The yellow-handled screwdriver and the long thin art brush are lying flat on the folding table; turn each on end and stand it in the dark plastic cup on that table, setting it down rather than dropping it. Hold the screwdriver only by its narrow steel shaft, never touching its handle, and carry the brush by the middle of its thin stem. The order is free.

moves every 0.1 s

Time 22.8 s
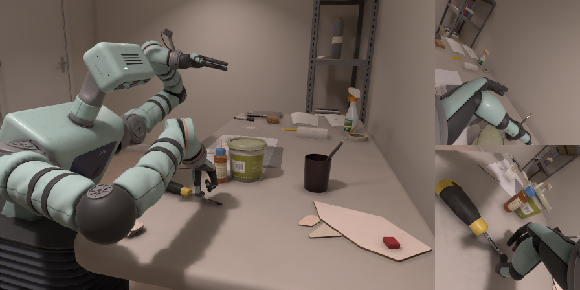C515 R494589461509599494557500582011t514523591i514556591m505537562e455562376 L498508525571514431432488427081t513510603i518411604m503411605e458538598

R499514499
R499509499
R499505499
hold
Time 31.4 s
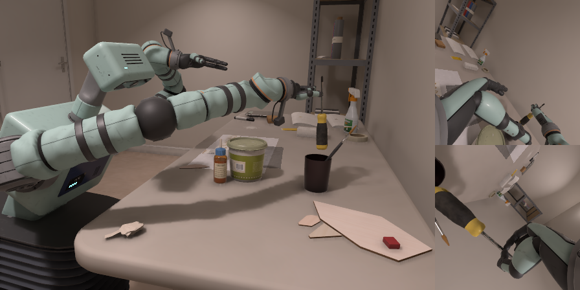C515 R573525489599500490510498599000t515530590i516544592m505538554e466533430 L498508525572514431433488427081t513510603i518411604m503411605e458537598

R498499499
hold
hold
hold
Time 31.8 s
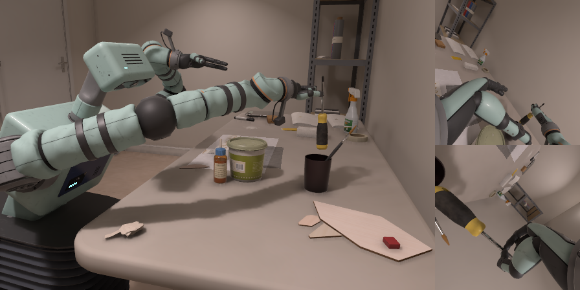C515 R573525489599500489511498599000t515530590i516544592m505538554e466533431 L498508525572514431432488427081t513510603i518411604m503411605e458537598

Rt499504499i501495497
R496500499501500501500
R495502498501501502500
R494508498501501504500
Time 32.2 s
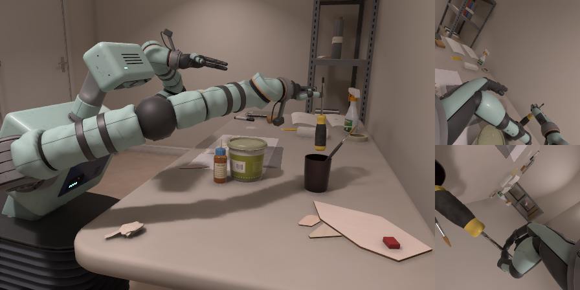C515 R573526489599502489511498599000t515530590i517544592m505538554e466533431 L498508525572514431432488427081t513510603i518411604m503411605e458537598

R495516498502500505500
R497521500502500503500
R499523502
R500522503
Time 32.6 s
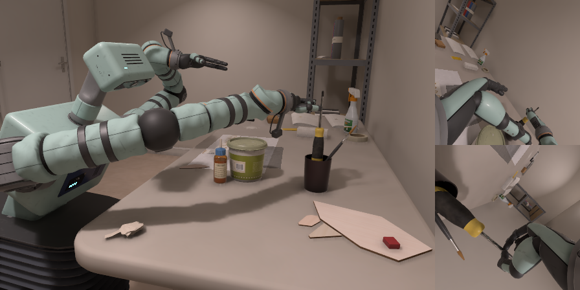C515 R574537489599507488512496599000t515530591i517544592m505538554e468538429 L498508525571514431432488427081t513510603i518411604m503411605e458537598

R499522503500500500500
R498522501
R497523500
R497521500
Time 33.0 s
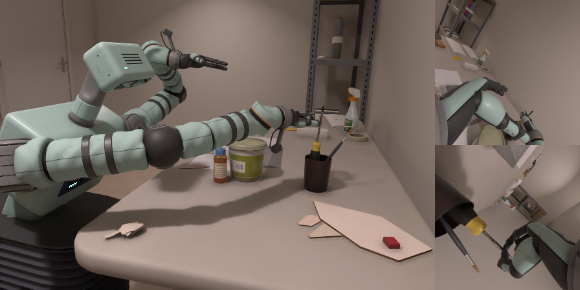C515 R574547490599507488512496599000t515530591i517544592m505538554e470547428 L498508525571514431432488427081t513510603i518411604m503411605e458537598

R497518499
R497514499
R497511499
R497507499
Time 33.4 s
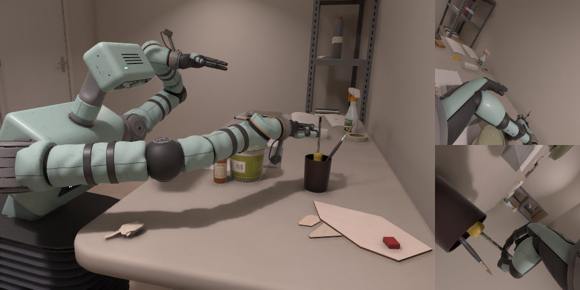C515 R574554490599507488512496599000t514530591i517544592m505538554e470554427 L498508525572514431432488427081t513510603i518411604m503411605e458537598

R498504499
hold
hold
R498500500
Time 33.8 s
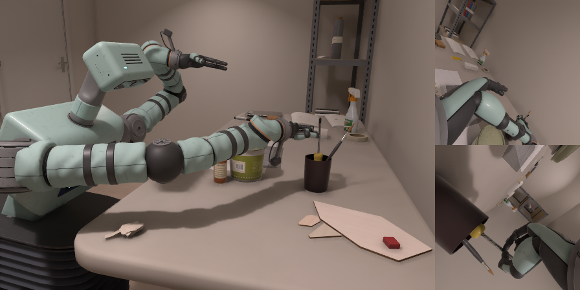C515 R574555490599507488512496599000t513530591i517544592m505538554e470555427 L498508525572514431432488427081t513510603i518411604m503411605e458537598

Rt503504498i500496497
hold
Rt502503499i500497498
Rt500501499i500499499
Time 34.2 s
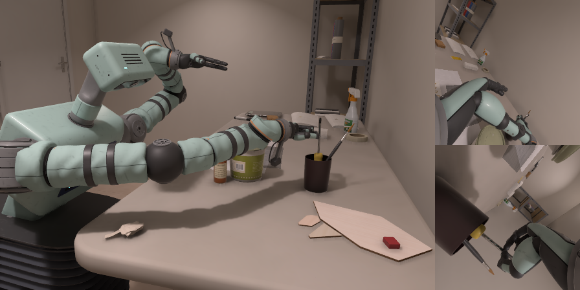C515 R574555490599507488512496599000t514530591i517544592m505538554e470555427 L498508525572514431432488427081t513510603i518411604m503411605e458538598

Rt498500500i500501500
Rt499499500
Rt499497500i500502500
R497498499t500495500i500507500m500500502
Rt500491500i499511500m500499504
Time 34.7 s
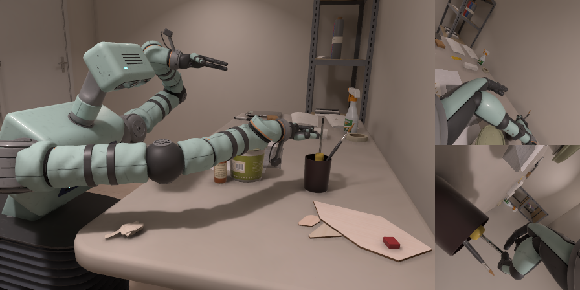C515 R574555490599507488512496599002t513527591i517546592m505538554e470555427 L498508525572514431432488427081t513510603i518411604m503411605e458537598

Rt501494500m500499506
Rt501498500i498506500m500499506
hold
R497498499
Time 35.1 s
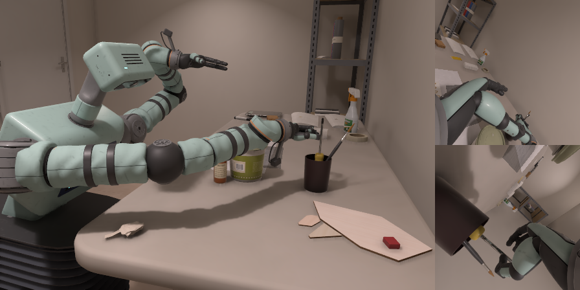C515 R574555490599507488512496599011t514523591i515556592m505536561e470555427 L498508525572514431432488427081t513510603i518411604m503411605e458537598

R493496500m500500501
R487494500
R478490501
R469485502
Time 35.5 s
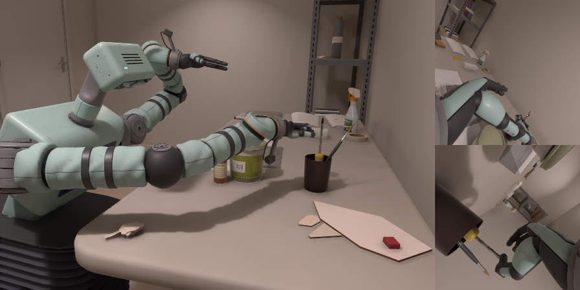C515 R569553491599507488512496599010t514523591i514556592m505536562e470557422 L498508525571514431432488427081t513510603i518411604m503411605e458537598

R463481500e500498476
R461480497e499495475
R463478491e497495475
R465477486
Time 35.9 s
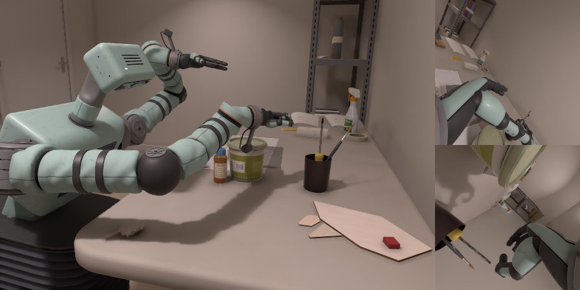C515 R554546490599507488512496599010t514523591i514556592m505536562e470555410 L498508525571514431432488427081t513510603i518411604m503411605e458538598

R469479485
R474483487
R481487491
R488491494
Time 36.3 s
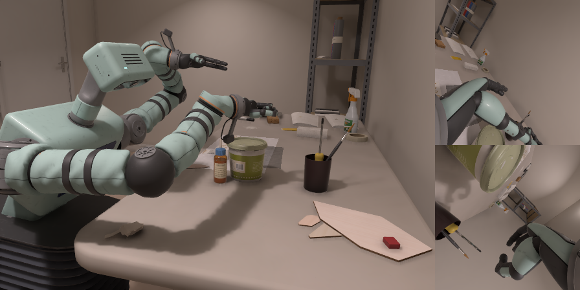C515 R541538484599507489512496599010t514523591i514556592m505536562e468553402 L498508525571514431432488427081t513510603i518411604m503411605e458538598

R494495497
hold
hold
hold
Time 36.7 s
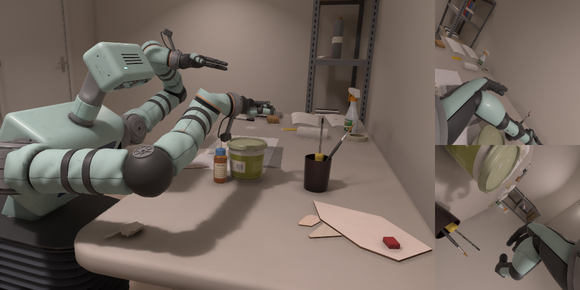C515 R540537484599507488512496599010t514523591i514556592m505536562e467552401 L498508525571514431432488427081t513510603i518411604m503411605e458538598

hold
hold
hold
hold
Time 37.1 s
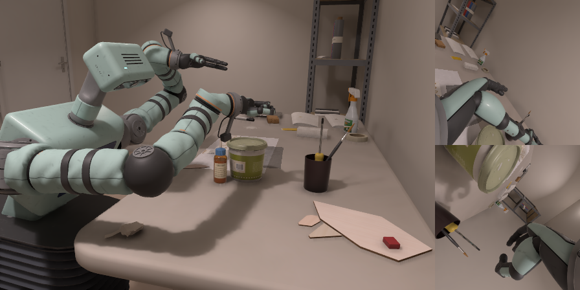C515 R540537484599507488512496599010t514523591i514556592m505536562e467552401 L498508525572514431432488427081t513510603i518411604m503411605e458538598

hold
hold
hold
hold
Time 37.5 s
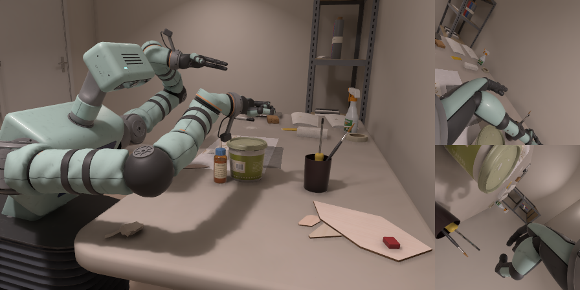C515 R540537484599507488512496599010t514523591i514556592m505536562e467552401 L498508525572514431432488427081t513510603i518411604m503411605e458538598

done
